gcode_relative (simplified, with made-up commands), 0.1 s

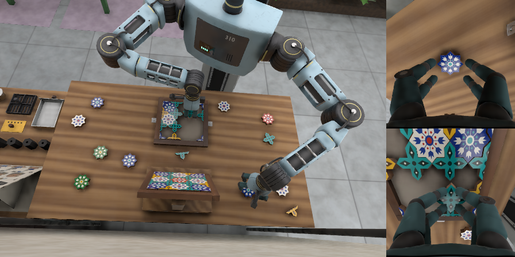R 283 -14 46, 0 0 -100, -91 -42 0, 12, tips 19 -13 130, 19 15 131, -19 15 131, -19 -14 131. L 476 353 49, 0 0 -100, -3 -100 0, 52, tips 19 34 131, 19 -34 131, -19 -34 131, -19 34 131. Base. Camera 733 147 897, -41 -12 -91, -44 89 8

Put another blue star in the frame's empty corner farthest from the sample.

T1 G91 G1 X0.0 Y0.3 Z-0.7 A0.0 B0.0 C0.0 S0.0
T2 G91 G1 X0.0 Y0.2 Z-3.9 A0.0 B0.0 C0.0 S52.0
